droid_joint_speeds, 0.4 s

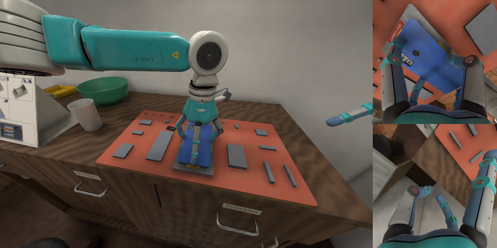R joints 50 66 -50 117 79 -92 57, 399 -298 146, 1 0 -100, 100 2 1, 12, tips 0 -13 123, 96 0 108, 0 12 123, -96 0 109. L joints 63 21 -70 86 -115 88 -14, 423 44 46, 0 1 -100, 2 -100 -1, 63, tips 0 37 122, 76 0 122, 0 -40 122, -85 0 118. Torso joints 609. Base. Camera 159 19 292, 78 18 -60, 22 -98 0

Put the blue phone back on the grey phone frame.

[0.00, 0.01, 0.00, 0.02, 0.00, 0.00, 0.01, 0.90, 0.000, 0.000, 0.000, 0.000, 0.000, 0.000, 0.000, 0.000, 0.000, 0.000, 0.000, 0.000, 0.04, 0.03, 0.03, 0.08, 0.04, 0.06, 0.04, 0.45, 0.000, 0.048, 0.012, 0.038, 0.000, -0.022, 0.000, -0.065, 0.016, -0.017, 0.000, -0.014, 0.000, 0.000, 0.000, 0.000]
